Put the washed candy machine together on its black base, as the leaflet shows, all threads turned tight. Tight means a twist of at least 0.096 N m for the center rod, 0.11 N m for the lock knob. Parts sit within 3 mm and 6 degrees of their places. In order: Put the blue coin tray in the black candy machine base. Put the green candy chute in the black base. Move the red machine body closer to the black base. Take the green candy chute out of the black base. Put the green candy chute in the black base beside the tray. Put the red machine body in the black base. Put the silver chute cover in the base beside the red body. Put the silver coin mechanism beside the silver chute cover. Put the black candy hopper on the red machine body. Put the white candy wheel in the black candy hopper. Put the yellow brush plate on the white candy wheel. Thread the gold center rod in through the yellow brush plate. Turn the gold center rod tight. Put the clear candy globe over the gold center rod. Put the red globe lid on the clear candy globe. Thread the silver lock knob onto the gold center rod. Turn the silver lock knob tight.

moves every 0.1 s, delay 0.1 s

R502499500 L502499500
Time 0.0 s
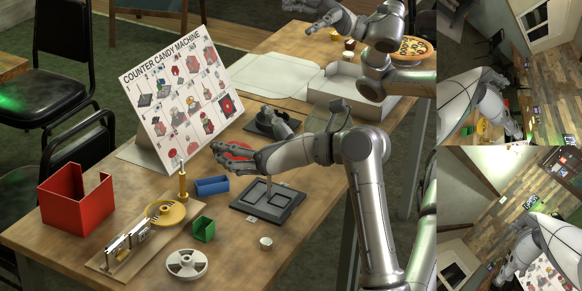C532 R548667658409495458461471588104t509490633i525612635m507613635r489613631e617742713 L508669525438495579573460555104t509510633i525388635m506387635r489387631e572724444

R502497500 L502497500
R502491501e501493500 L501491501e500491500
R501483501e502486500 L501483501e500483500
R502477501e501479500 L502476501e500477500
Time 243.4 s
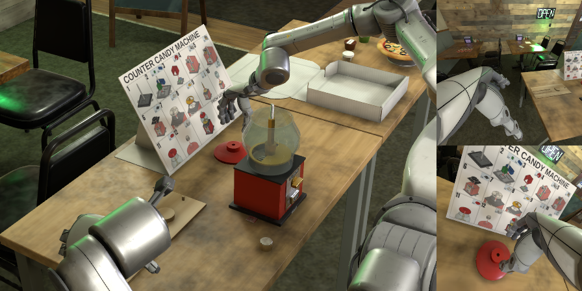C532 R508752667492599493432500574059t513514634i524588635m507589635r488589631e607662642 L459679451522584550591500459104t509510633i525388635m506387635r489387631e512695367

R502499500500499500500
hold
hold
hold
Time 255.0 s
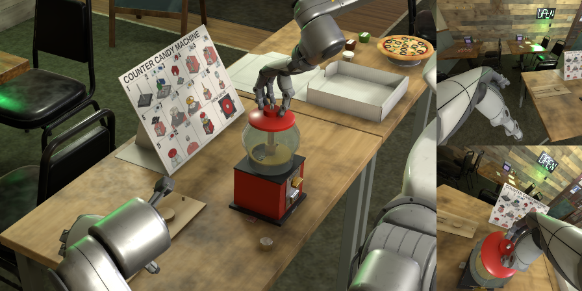C532 R529706610493600495432499574041t514523633i526579635m507581635r488576631e624633635 L459679451522584550591500459104t509510633i525388635m506387635r489387631e512695367

R501493500t499494500r500509500e499495498
R502486500
R501478499r500502500
R499474494501500500500
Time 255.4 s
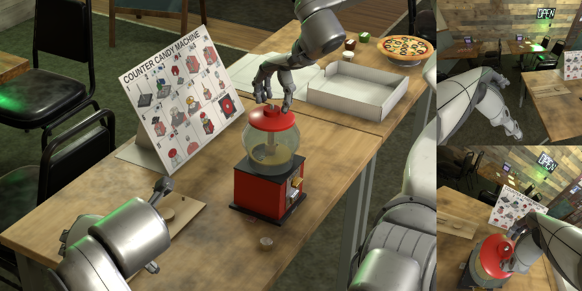C532 R529702610493600495432499574056t513515633i525587635m507587635r488586631e625631634 L459679451522584550591500459104t509510633i525388635m506387635r489387631e512695367

R496474487501500499500
R493481477501500499500
R490490467502500499500e469483489
R489500460502500499500e460483486
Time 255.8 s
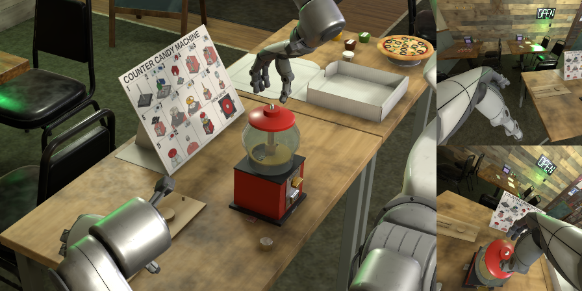C532 R527693602494600497432498574056t513515634i525587635m507587635r488587631e621627632 L459679451522584550591500459104t509510633i525388635m506387635r489387631e512695367

R491507457502500499500e456486485
R494515458502499499500e455490485
R498524463e455495485
R501532468501500499500
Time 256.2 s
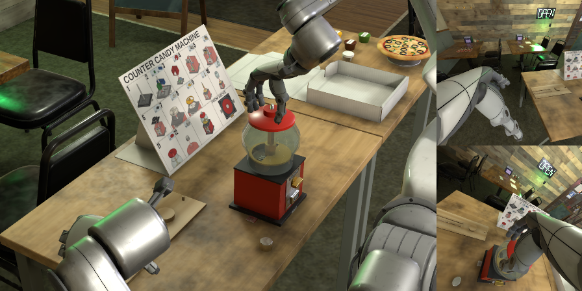C532 R523699582496600500432497573056t513515634i525587635m507587635r488587631e599620624 L459679451522584550591500459104t509510633i525388635m506387635r489387631e512695367

R503539472
R504544476501500500500
R504546480
R504548483
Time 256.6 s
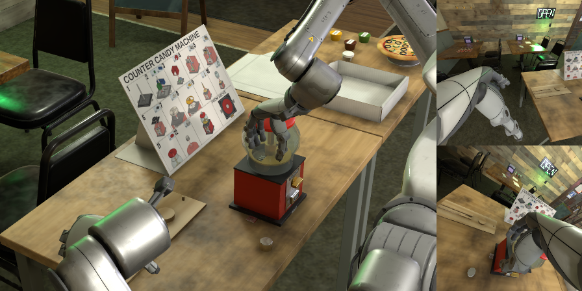C532 R524715573496600502432496573056t513515634i525587635m507587635r488587631e584623619 L459679451522584550591500459104t509510633i525388635m506387635r489387631e512695367

R503549486500500499500e458528488
R503550490e461531488
R502550492
R503548494
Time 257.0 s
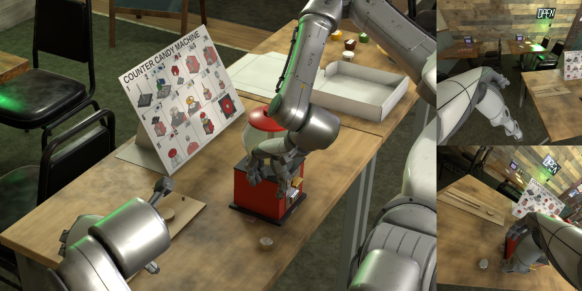C532 R524736567498600502432497573056t513515634i525587635m507587635r488587631e566635614 L459679451522584550591500459104t509510633i525388635m506387635r489387631e512695367

R503543496
R502534497
R502523498
R502512499501500501500
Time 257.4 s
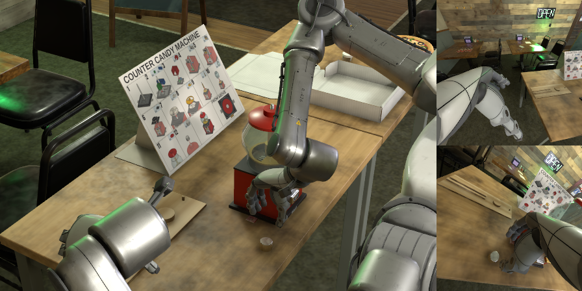C532 R525754565498600502432497573056t513515634i525587635m507587635r488587631e556650612 L459679451522584550591500459104t509510633i525388635m506387635r489387631e512695367

R502504500
hold
hold
R501502501
R501507500
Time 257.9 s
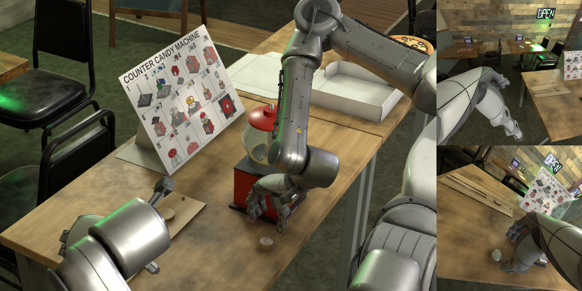C532 R525756565497600503432496573056t513515634i525587635m507587635r488587631e554653611 L459679451522584550591500459104t509510633i525388635m506387635r489387631e512695367

R501513500500500499500
R502518500
R502522500499499500500
R501522501
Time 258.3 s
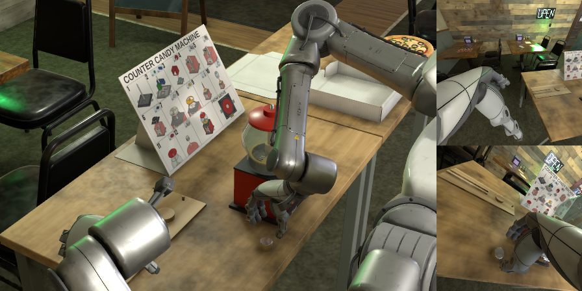C532 R525763565498600503432497573056t513515634i525587635m507587635r488587631e552660611 L459679451522584550591500459104t509510633i525388635m506387635r489387631e512695367

R501519501500500500500
R501516500
R501511500
R502505500
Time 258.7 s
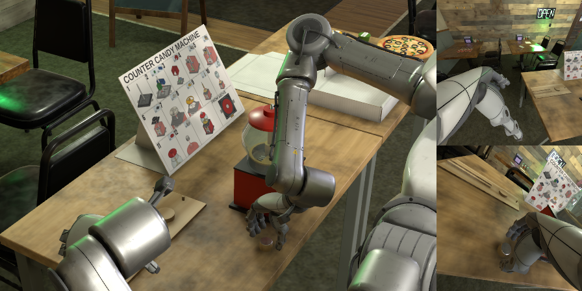C532 R525770565498600502432497573056t513515634i525587635m507587635r488587631e551665611 L459679451522584550591500459104t509510633i525388635m506387635r489387631e512695367

R502502500
hold
hold
hold
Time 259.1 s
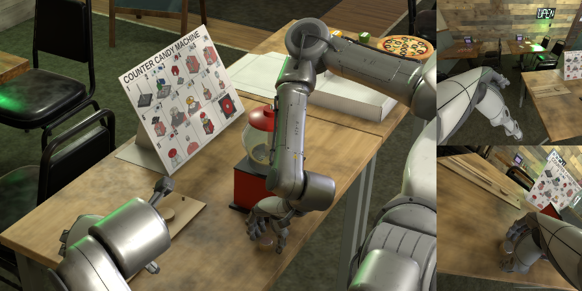C532 R525772565498600502432497573056t513515634i525587635m507587635r488587631e550667610 L459679451522584550591500459104t509510633i525388635m506387635r489387631e512695367

Rt501503500i500496500m499497500r500497500
Rt501507500i500493500m499493500r500493500
Rt502510501i500490500m500490500r500490500
Rt502511501i500489500m500489500r500489500
Rt502510500i500489500m500489500r500489500
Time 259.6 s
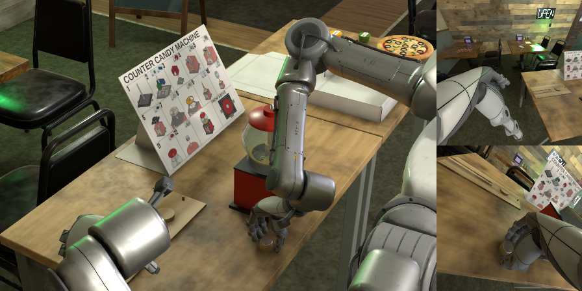C532 R525772565498600502432497573040t514523634i525578635m506579635r488579631e550667610 L459679451522584550591500459104t509510633i525388635m506387635r489387631e512695367

Rt502509500m500489500r500490500
Rt501503500i500495500m500495500r500495500
Rt500499500i500499500m500501500r500496500
Rt500507498i499495499m500500499r500497500
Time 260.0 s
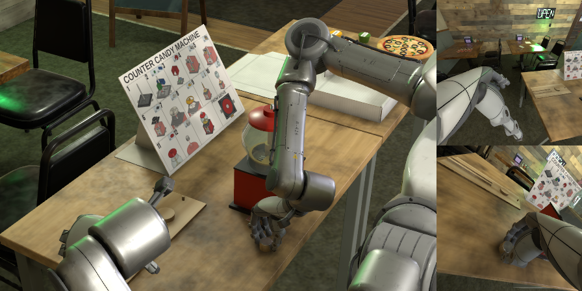C532 R525772565498600502432497573025t515529635i525570636m506570636r488568631e550667610 L459679451522584550591500459104t509510633i525388635m506387635r489387631e512695367

Rt501515495i499492497m500497498
Rt501517495i499491497m500495498
Rt501511497i499492498m500496499
R501498500t500511497i499490497m500495499r500498500
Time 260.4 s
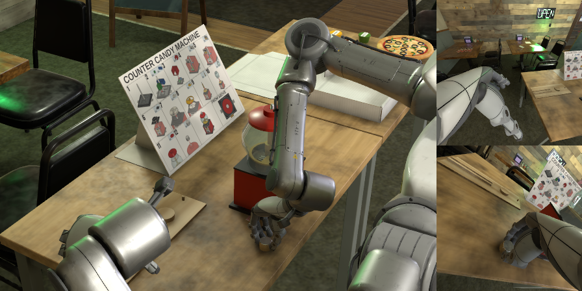C532 R525772565498600502432497573022t516532633i525570635m506570635r488566631e550667610 L459679451522584550591500459104t509510633i525388635m506387635r489387631e512695367

R501496500t500511497
R501491500t500511498m500496499r500499500
R501484500t500512497i499491498
R501477501t501512497
